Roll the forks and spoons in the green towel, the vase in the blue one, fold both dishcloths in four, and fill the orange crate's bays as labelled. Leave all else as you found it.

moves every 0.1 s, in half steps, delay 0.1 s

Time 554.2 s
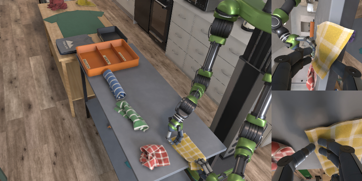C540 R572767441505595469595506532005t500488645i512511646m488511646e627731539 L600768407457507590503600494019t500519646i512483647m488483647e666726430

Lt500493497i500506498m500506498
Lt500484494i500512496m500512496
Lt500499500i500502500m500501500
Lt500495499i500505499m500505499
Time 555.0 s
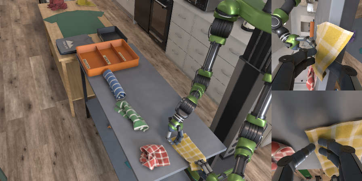C540 R572767441505595469595506532006t500488645i512511646m488511646e627731539 L600768407457507590503600494000t500507642i512493644m488493644e666726430

Lt500479487i500518491m500518491
Ri500509503 Lt500480488
hold
Lt500480488
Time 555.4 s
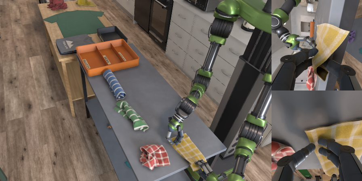C540 R572767441505595469595506532005t500488645i512511647m488511646e627731539 L600768407457507590503600494000t500505641i512495644m488494644e666726430

Ri500508503
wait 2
R504504502 L501496503
R504492502e500486500 L501484503e499484497
R503476503e502468501 L501466503e499466497
R503454503e500454500 L501448503e499450497
R503438503i500497499e498448499 L503436503e498448499
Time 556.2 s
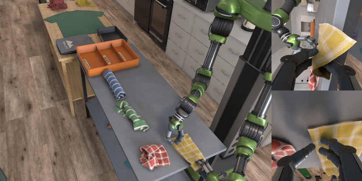C540 R572765441505595469595505532009t500488645i512518649m488511646e627729539 L600765407457507590503600494000t500505641i512495644m488494644e666724430

R503436503i500494497e499448497 L503438503e498448499
R503444503i500493497e499448497 L501444503e499448497
R501448503e499448497 L501448503e497446497
R500450500e499448497 L499448502e497446497
